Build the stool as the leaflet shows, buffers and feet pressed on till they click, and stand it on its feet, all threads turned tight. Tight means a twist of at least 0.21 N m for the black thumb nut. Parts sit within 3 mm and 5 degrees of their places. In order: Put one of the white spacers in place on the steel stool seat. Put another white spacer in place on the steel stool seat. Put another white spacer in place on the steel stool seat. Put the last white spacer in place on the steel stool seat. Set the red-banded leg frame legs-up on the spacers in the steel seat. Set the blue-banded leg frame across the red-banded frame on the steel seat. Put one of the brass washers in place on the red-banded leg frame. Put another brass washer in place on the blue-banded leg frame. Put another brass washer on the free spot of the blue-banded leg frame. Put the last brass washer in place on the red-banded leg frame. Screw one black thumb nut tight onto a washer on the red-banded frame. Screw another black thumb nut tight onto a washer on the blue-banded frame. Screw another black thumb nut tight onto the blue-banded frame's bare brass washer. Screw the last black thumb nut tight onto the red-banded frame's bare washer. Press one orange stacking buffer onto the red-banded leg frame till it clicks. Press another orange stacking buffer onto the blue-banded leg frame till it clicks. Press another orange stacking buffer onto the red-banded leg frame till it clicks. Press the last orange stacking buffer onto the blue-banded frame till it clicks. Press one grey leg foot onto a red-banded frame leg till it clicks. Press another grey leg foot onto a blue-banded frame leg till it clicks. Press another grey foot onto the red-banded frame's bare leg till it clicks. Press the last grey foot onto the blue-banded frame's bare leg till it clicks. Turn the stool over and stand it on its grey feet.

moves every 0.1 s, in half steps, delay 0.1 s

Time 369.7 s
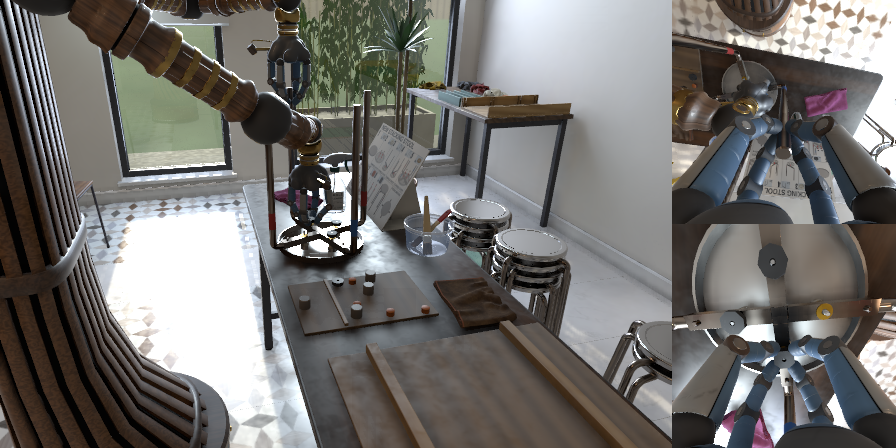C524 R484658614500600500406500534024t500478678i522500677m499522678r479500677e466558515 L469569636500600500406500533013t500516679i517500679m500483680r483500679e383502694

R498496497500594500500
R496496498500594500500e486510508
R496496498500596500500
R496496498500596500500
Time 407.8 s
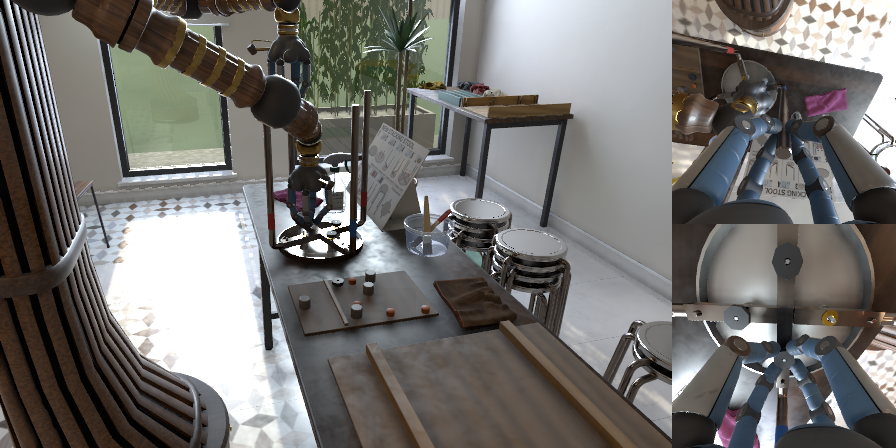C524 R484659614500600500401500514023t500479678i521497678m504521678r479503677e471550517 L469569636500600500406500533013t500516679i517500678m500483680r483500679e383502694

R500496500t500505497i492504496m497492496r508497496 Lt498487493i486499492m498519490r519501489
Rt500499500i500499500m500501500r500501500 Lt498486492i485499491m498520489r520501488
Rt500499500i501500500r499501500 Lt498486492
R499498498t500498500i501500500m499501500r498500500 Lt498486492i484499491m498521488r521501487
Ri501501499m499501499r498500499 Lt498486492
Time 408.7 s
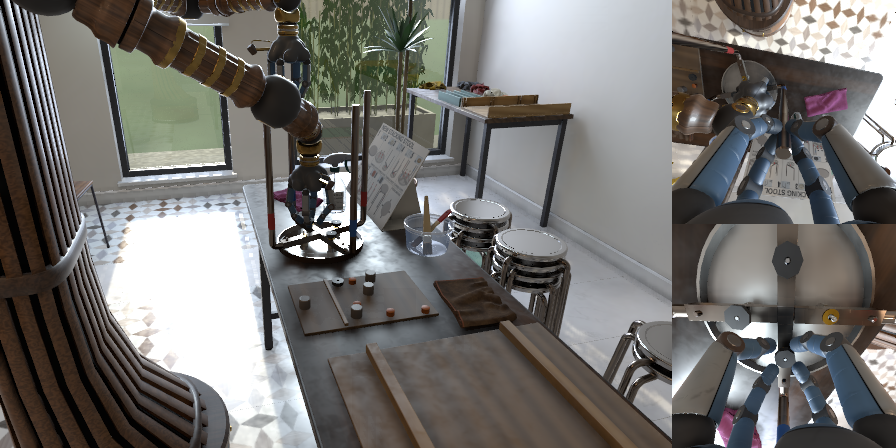C524 R484658614500600500401500515040t500470679i529498678m502530678r471503678e471550517 L469569636500600500406500533013t500516679i517500678m500483680r483500679e383502694

R498484497 Lt498488493
R498460497 Lt498488493
R509442496500506500500m499499500e520474493 Lt498488493
R520434493500516500500e523470494 Lt498488493
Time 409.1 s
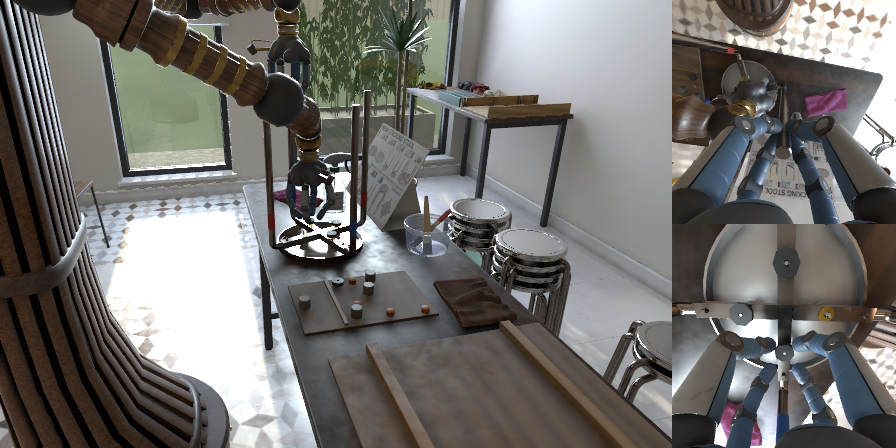C524 R484653614500600500401500516041t500470678i530499678m501531679r470500679e473549516 L469569636500600500406500533014t500516679i517500678m500483680r483500679e383502694

R529456479500530500500e519484482 Lt498488493
R540494459500546500500e509506469 Lt498488493
R530514432501552502500e511524443 Lt498488493
R507510407501552502500e516528412 Lt498488493
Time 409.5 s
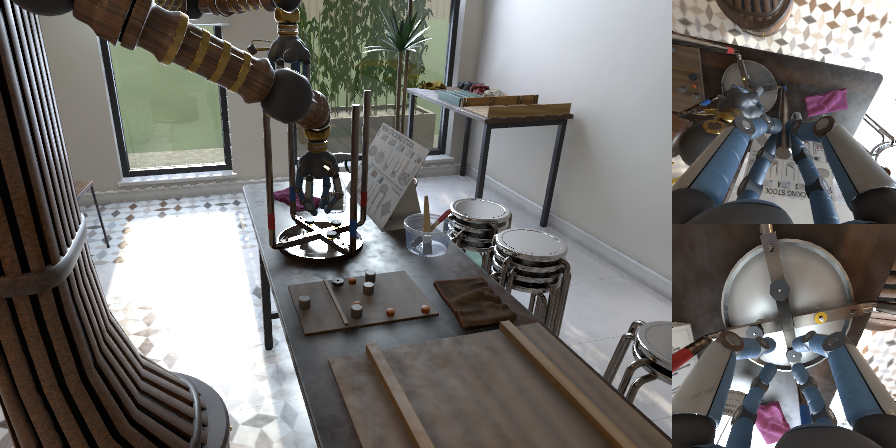C524 R492647606500600500412500547040t500470679i530499678m500530679r470500679e479548505 L469569636500600500406500533013t500516679i517500678m501483680r483500679e383502694

R492504393500548500500 Lt498488493
R483500391500542500500 Lt498488493
R480500394498536501500 Lt498487493i486499493m498519490r519501489
R480500394498530501500e496522402 Lt498485492i484499491m497521488r521501488
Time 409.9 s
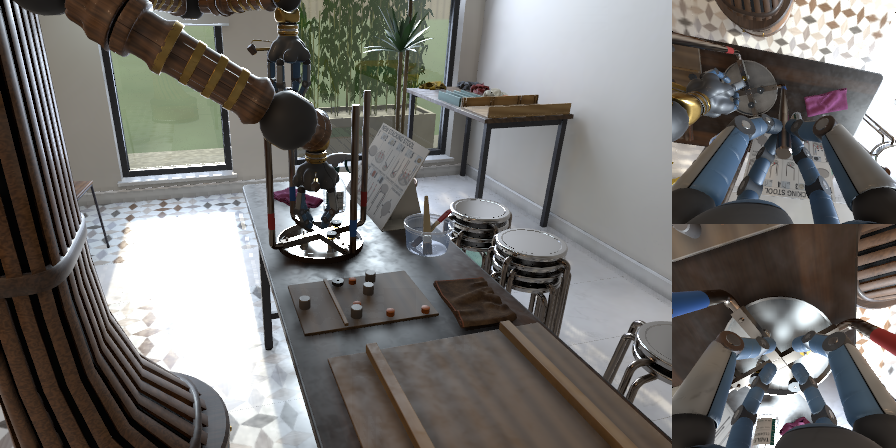C524 R490648585501600501430500571040t500470679i530499678m500530679r470500679e481553486 L469569636500600500406500533014t500516679i517500678m500483680r483500679e383502694

R480500394498522501500e494516403 Lt498484491i481499489m497523486r523501486
R482500392498516501500e489514402 Lt498486492i485499491m498520488r520501488
R486502392e487508406 Lt498487492i486499492m498519489r519501489
R495502393498496501500e488496408 Lt498486492i484499491m497521488r521501488
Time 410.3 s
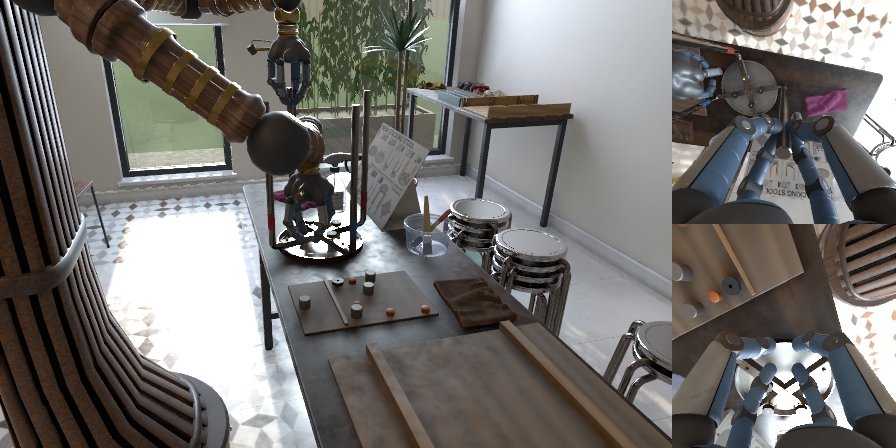C524 R486648559501600502443499582040t500470679i530499678m500530679r470500679e478558455 L469569636500600500406500533013t500516679i517500678m500483680r483500679e383502694

R520504404497480500500 Lt498488493i487499493m498517490r518501489
R553508420496466501500 Lt498488493
R578516441497456502500 Lt498486492i485499492m498520489r520501488
R586522463498454501500 Lt498488493i487499493m498518490r518501490
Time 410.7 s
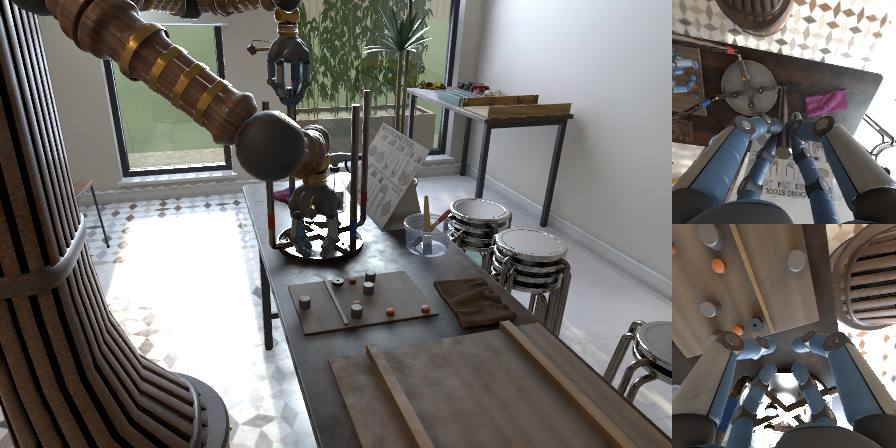C524 R494650543501600500429500570040t500470679i530499678m500530679r470500679e478554443 L469569636500600500406500533013t500516679i517500679m500483680r483500679e383502694

R569528480500462500500 Lt498488493
R542534487500478500500 Lt498488493
R519528492500490500500 Lt498488493
Lt498488493
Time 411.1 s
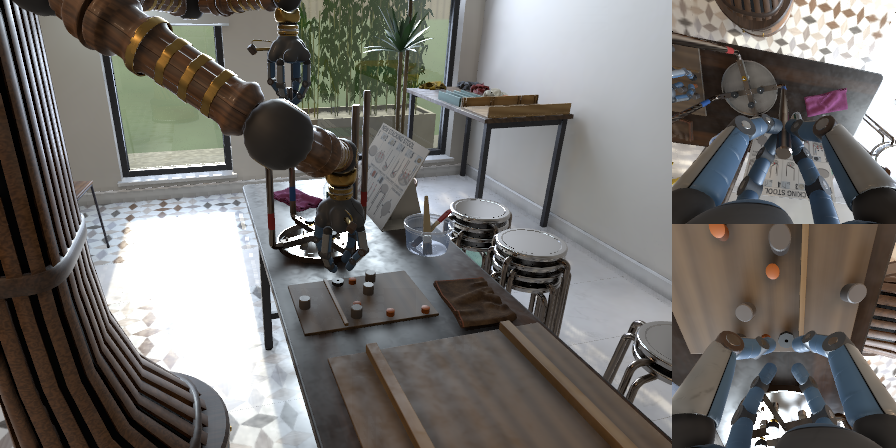C524 R508657539499600500414499551040t500470679i530499678m500530679r470500679e481550444 L469569636500600500406500533014t500516679i517500679m500483680r483500679e383502694

R496500498500500497500 Lt498488493
Lt498488493
R499500498 Lt498488493
Re511484509 Lt498488493
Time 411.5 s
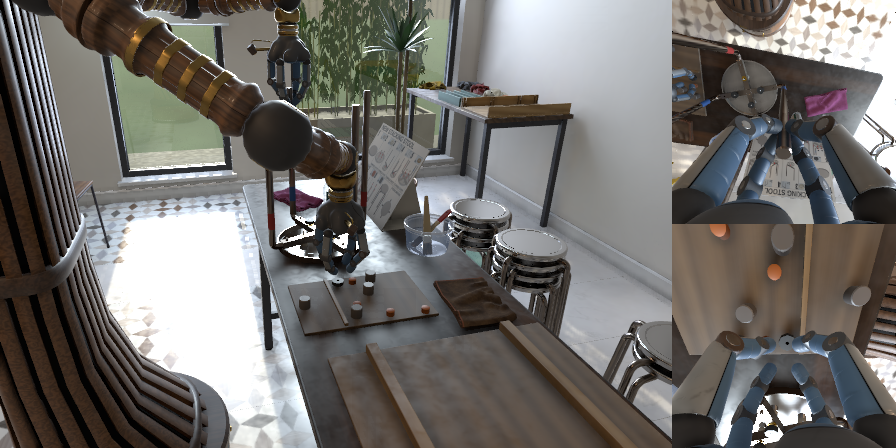C524 R508657539500600500414500551040t500470679i530499678m500530679r470500679e481550444 L469569636500600500406500533014t500516679i517500679m500483680r483500679e383502694

R499498498e524466512 Lt498488493
Re528458515 Lt498488493
Re527456517 Lt498488493
Re524458520 Lt498488493
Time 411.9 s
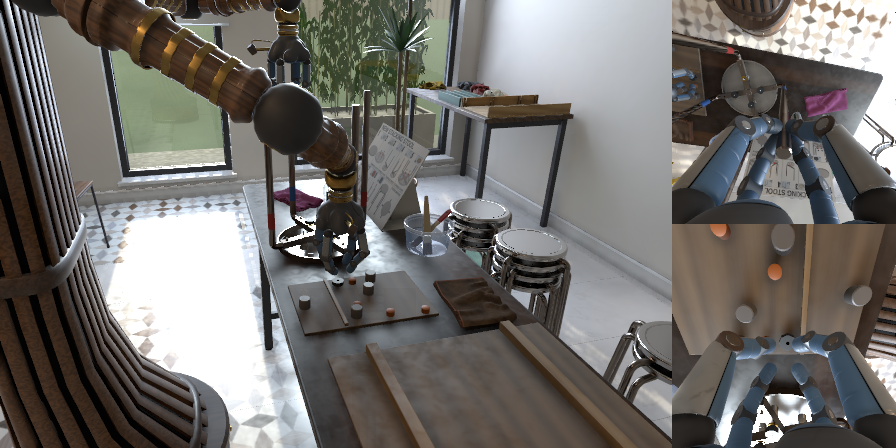C524 R508657539501600500414500551040t500470679i530499678m500530679r470500679e485544446 L469569636500600500406500533014t500516679i517500679m500483680r483500679e383502694

Lt498488493
Re506492508 Lt498488493
Lt498488493
Lt498488493
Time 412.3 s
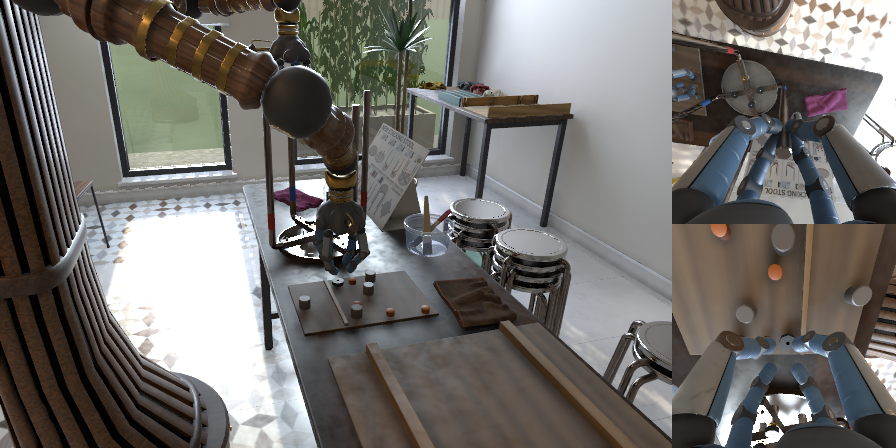C524 R508657539501600500414500551040t500470679i530499678m500530679r470500679e488538448 L469569636500600500406500533014t500516679i517500679m500483680r483500679e383502694

Lt498488493
Lt498488493
R500504497500498500500 Lt498488493
R506520498500494500500 Lt498488493
R510532497500490500500 Lt498488493
R506536498 Lt498488494
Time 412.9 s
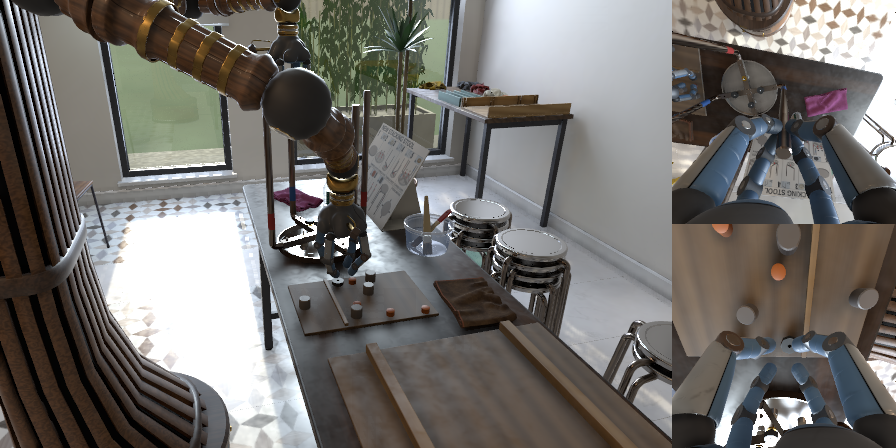C524 R509660539500600500412500548040t500470679i530499678m500530679r470500679e488539449 L469569636500600500406500533014t500516679i517500679m500483680r483500679e383502694

R500534497 Lt498488494
R498524497 Lt498488493
R499514498 Lt498488493
R499506498 Lt498488493
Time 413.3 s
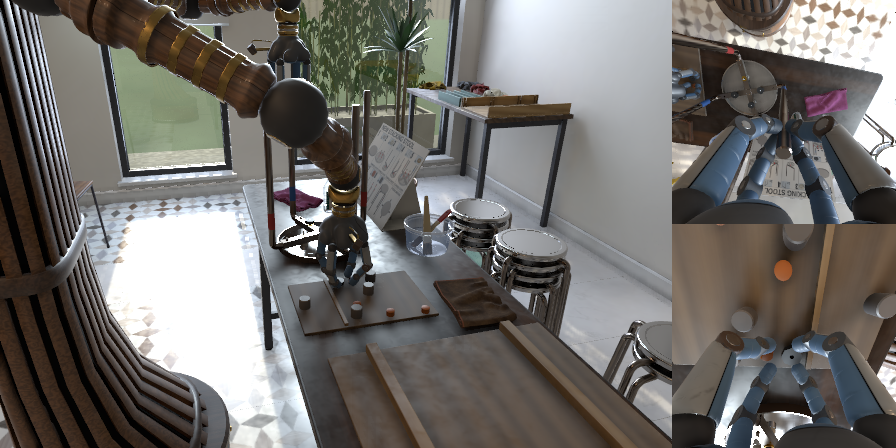C524 R509667538500600500411500546040t500470679i530499678m500530679r470500679e487543451 L469569636500600500406500533014t500516679i517500679m500483680r483500679e383502694

Lt498488493
Lt498488493
Lt498488493
Rt500503500i497501500m500496500r504500500 Lt498488493
Rt500509500i491501500m500490500r509500500 Lt498488493
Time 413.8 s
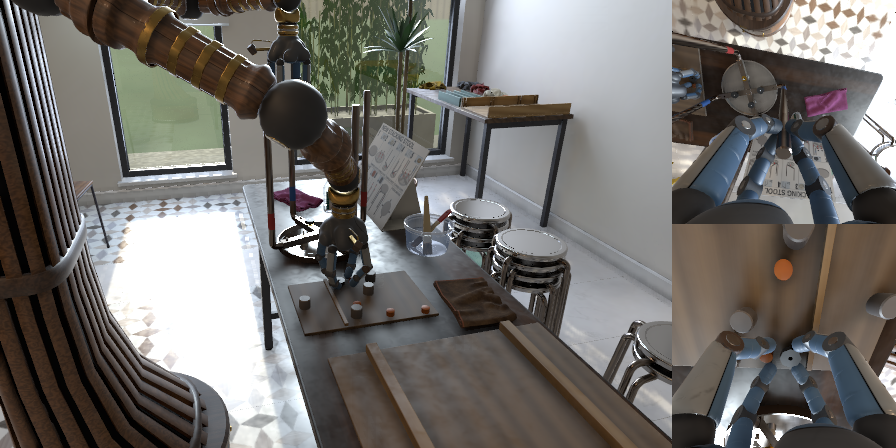C524 R509668538500600500411500546040t500471679i530499679m500530679r470500679e486544451 L469569636500600500406500533014t500516679i517500679m500483680r483500679e383502694

R499496498t500501500i498500499m500497499r503500499 Lt498488493
R499498498t500503497i492501495m501491494r507500495 Lt498488493
Rt500507494i485501491m502485490r513500491 Lt498488493
Rt500511494i481502490m502481489r516500491 Lt498488493
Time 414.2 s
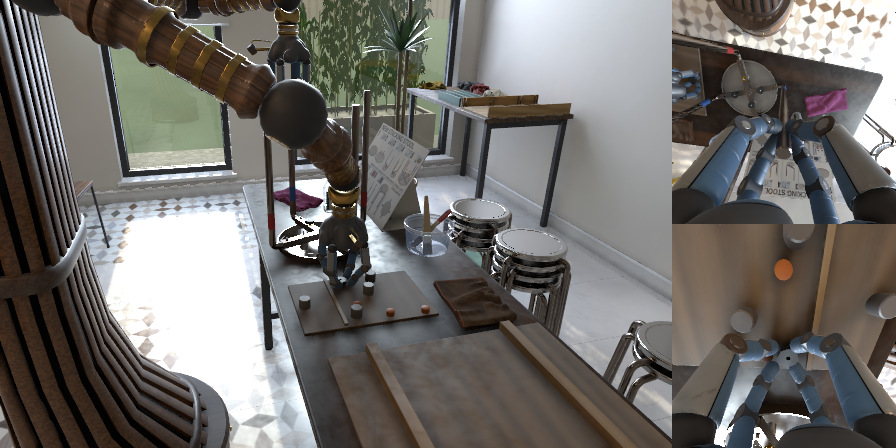C524 R510668539500600500411500546031t500475678i527498678m498526678r477500677e486544451 L469569636500600500406500533014t500516679i517500679m500483680r483500679e383502694

Rt500507497i484503492m503485492r512500494 Lt498488493
Rt500503498i486504493m503488494r508500496 Lt498488493
Lt498488494
R499496498r508501496 Lt498488494
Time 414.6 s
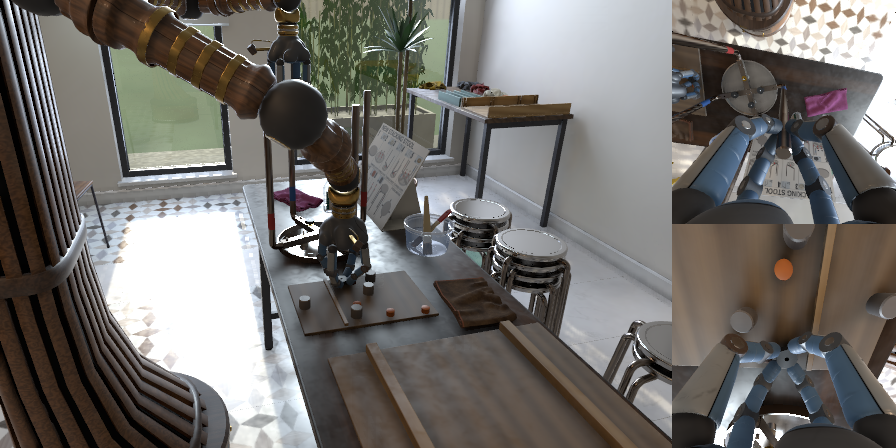C524 R510668539500600500411500546024t500479675i525497677m497523676r481500675e486544451 L469569636500600500406500533014t500516679i517500679m500483680r483500679e383502694

R498486497t500504498 Lt498488493
R498474497m503487493r509501495e508484497 Lt498488493
R499462498i485504492e511476495 Lt498488493
R492454499m503486493r510501495e509478491 Lt498488493
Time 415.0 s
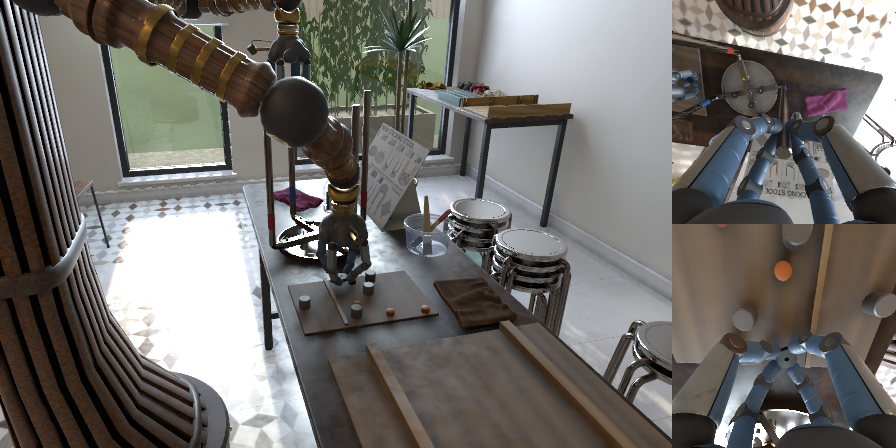C524 R509664538501600500411500546024t500479675i525497677m497523676r481500675e488540450 L469569636500600500406500533014t500516679i517500679m500483680r483500679e383502694

R469444505500498500500t500505498i484504492e509474489 Lt498488493
R445444512t500506497i483504491m503485492r511501494e509476491 Lt498488493
R421460520500496500500e505490504 Lt498488493
R409476531e503502518 Lt498488493
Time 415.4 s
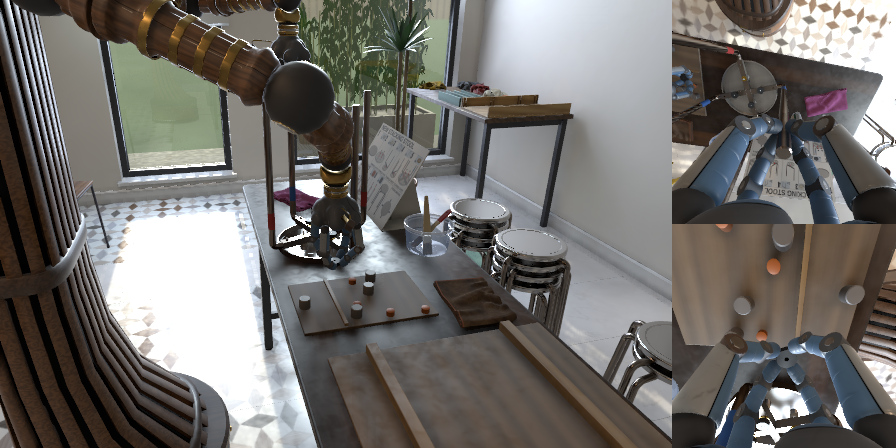C524 R503653540501600500411501546024t500479675i525497677m497523676r481500675e489536447 L469569636500600500406500533014t500516679i517500679m500483680r483500679e383502694

R419486551500498503500 Lt498488493
R441490572500498503500 Lt498488493
R471494590 Lt498488493
R492498599500496500500t500505497 Lt498488493
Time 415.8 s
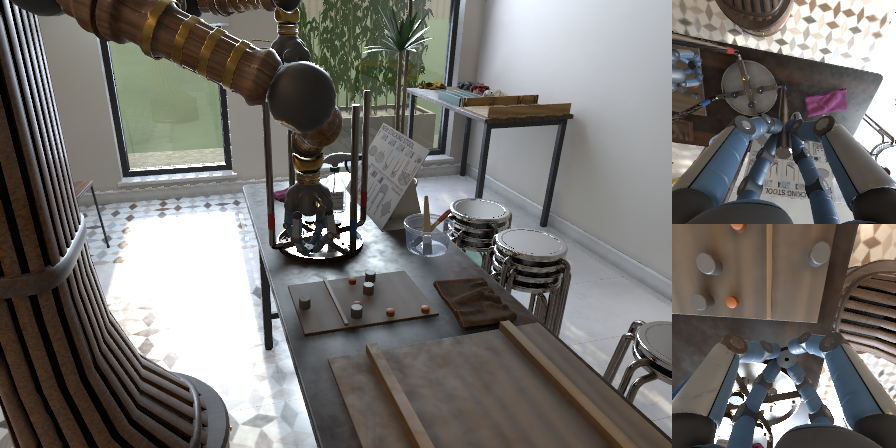C524 R486650551500600500410500544024t500479675i525497677m497523676r481500675e490538455 L469569636500600500406500533014t500516679i517500679m500483680r483500679e383502694

R502500599500484500500r511502494e502502602 Lt498488493
R507498596503472500500e500492603 Lt498488494r518500490
R510496589503458500500 Lt498488493
R507496579502448499500i483505491m504485492 Lt498488493
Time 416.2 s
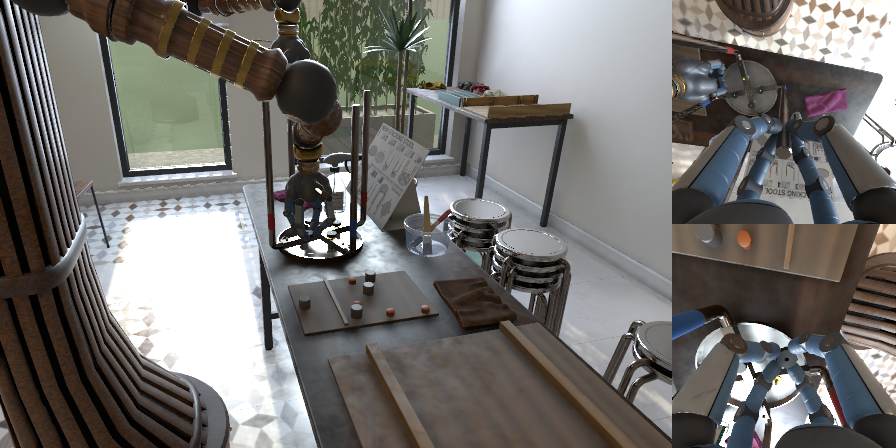C524 R486650577499600500404499529024t500479675i525497677m497523676r481500675e490537483 L469569636500600500406500533014t500516679i517500679m500483680r483500679e383502694

R504498564502446499500 Lt498487493m497517491
R503496552502446499500 Lt498488493
R500494542503446498500e495488551 Lt498488493
R495492533503446498500e496486542 Lt498488493
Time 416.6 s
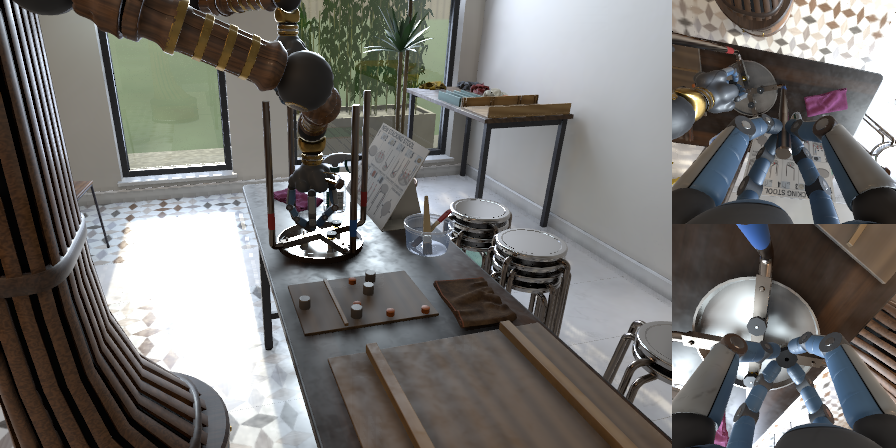C524 R487649590499600499400499492024t500480675i525497677m497523676r481500675e488536494 L469569636500600500406500533014t500516679i517500679m500483680r483500679e383502694

R489490523503446500500e497488530 Lt498488493
R484490512502446499500e500488520 Lt498488493
R476488498502448499500 Lt498488493r518501490
R473494487500454500500 Lt498488493
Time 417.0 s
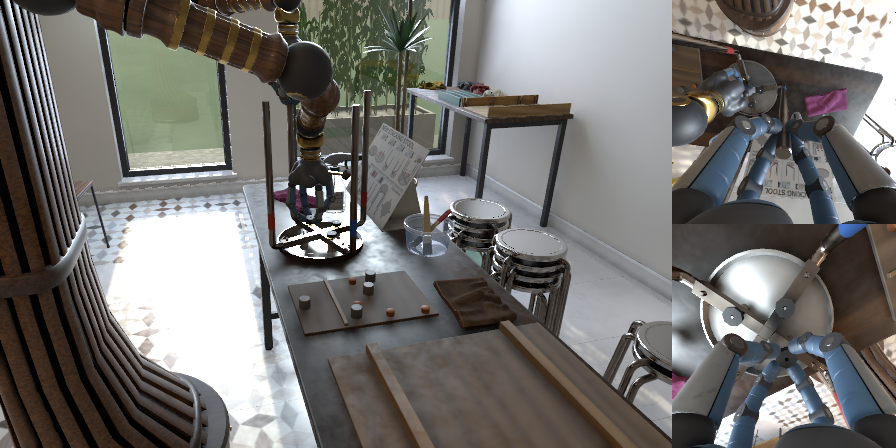C524 R485648596500600500413500452024t500480675i525497677m497523676r481500675e488532501 L469569636500600500406500533014t500516679i517500679m500483680r483500679e383502694

R481510487500468500500 Lt498488493
R486520491501480502500 Lt498488493
R492514496 Lt498488493
Lt498488493
